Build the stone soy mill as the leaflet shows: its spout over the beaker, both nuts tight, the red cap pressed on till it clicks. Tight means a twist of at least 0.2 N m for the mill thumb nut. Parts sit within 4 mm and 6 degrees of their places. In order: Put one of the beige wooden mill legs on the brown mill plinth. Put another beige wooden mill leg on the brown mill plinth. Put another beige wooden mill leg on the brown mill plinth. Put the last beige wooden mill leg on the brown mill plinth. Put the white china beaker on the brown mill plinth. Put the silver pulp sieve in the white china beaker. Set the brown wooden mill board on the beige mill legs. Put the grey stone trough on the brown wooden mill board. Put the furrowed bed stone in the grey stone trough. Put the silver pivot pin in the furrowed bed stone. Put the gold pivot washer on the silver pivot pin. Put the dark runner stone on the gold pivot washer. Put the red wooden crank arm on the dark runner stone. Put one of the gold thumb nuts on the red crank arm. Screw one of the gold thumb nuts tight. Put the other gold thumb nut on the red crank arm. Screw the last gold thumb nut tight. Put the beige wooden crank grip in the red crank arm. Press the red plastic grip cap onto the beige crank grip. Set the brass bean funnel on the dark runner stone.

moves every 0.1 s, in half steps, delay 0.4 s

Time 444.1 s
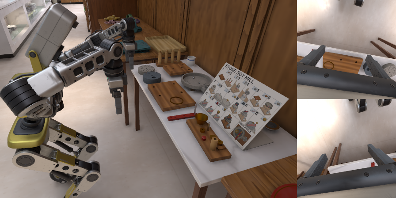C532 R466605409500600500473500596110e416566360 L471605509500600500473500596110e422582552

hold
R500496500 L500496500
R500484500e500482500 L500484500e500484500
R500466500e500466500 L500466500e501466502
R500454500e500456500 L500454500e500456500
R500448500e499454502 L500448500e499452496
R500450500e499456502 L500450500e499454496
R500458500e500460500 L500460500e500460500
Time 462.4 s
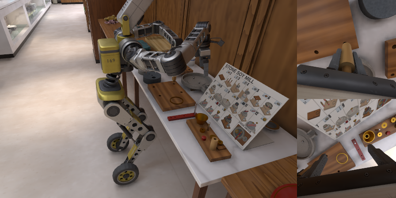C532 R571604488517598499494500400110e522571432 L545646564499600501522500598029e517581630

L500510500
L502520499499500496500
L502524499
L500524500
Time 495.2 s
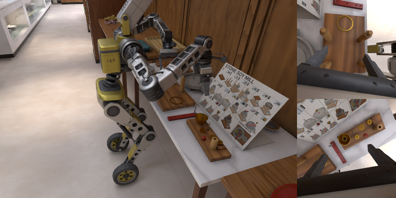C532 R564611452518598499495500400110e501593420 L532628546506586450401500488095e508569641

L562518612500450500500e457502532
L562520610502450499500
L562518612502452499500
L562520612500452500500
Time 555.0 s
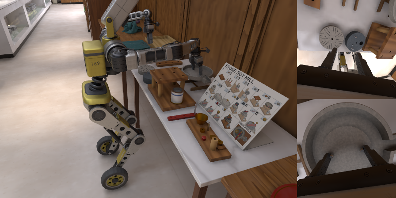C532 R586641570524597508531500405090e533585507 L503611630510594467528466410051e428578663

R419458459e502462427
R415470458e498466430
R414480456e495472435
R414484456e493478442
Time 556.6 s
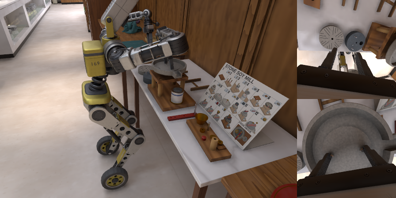C532 R531621543524597508531500405090e530562468 L502611630510594467528466410051e428578663

hold
R496486501
hold
R498486501499500496500
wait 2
R495504497502502499500
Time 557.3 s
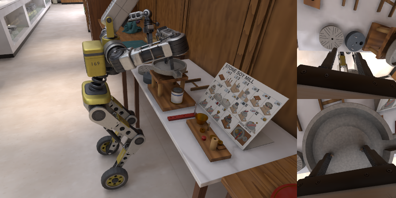C532 R532621543524597508530500405090e530563468 L502611630510594467528466410051e428578663

R497518497e503508495
R497522497e503508497
R498514499e502506499
R498512501e502506501
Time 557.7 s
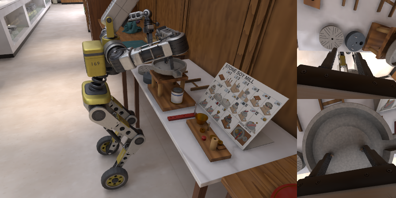C532 R532620543525597508531500405090e530562468 L502611630510594467528466410051e428578663

R498512501e504506499
R498504499e502502499
Re499498498
R496496499502500499500e499498496
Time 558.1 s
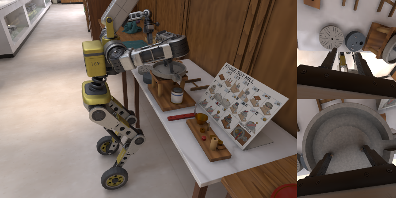C532 R532627543525596509530501405090e531565468 L502612630510594467528466410051e428578663

Re498498494
hold
R498506501502500501516 L500502500500502500540
L504510501501510496540
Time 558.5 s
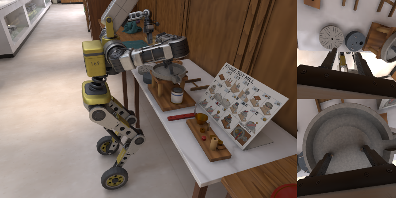C532 R532629543525596508530500405090e532566468 L502611630511594467528466410051e428578663

R498502499 L511524501502522491540
R499476498e492484494 L516540504501540487519
R503450510501494502504 L520550505502552483500e515506500
R513450550502476499500 L520552505501556481500e513504501
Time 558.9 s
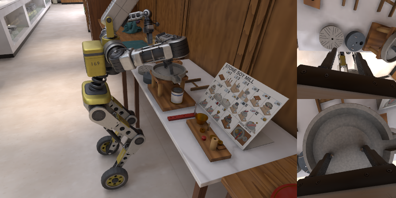C532 R532629543526596508530500405092e532566468 L502612630510594467527466410065e428578663

R523466589503458497500 L520550505501558479500e515506500
R522482608505444497500 L519550508503560479500
R512492610505436495500 L516548506503560479500
R499498608507432494500 L518546504503560479500
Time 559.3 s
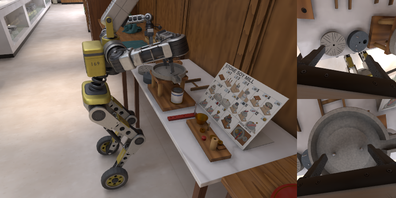C532 R532623544525596510531501405110e531563468 L505620631510593465499465406110e430580663

R486506605507432494500 L518546506501558479500
R475534595507436494500 L518546506501558481500
R467566587507440496500 L518548506503560479500
R459586581505444497500 L518548504503560479500
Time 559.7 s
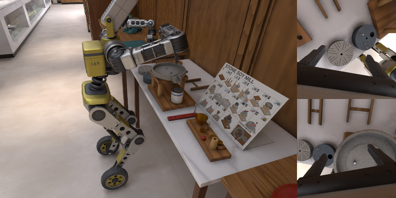C532 R536618565521595522566502425110e533565482 L509631632508592462452470417110e434581663

R456594576505448495500 L518548506503558479500e532510496
R453602566505456497500 L520552507503558481500e531508494
R456604553506468498500 L520556507501554481500
R466590536502482499500 L516546506500542485500
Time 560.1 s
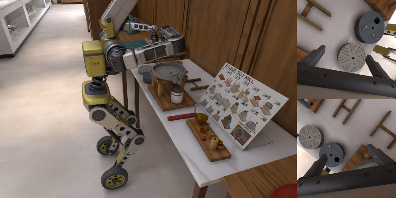C532 R531625587511594534593502464110e534573496 L513641633504592461417481447110e440584663

R478566520 L512532505501528489500
R488536509 L507516502501514496500
R497512503502500499500
hold
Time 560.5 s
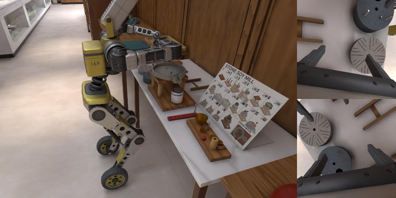C532 R522647601501592539600500496110e532587509 L518653634501592461401495487110e447588661

hold
hold
hold
R499502498
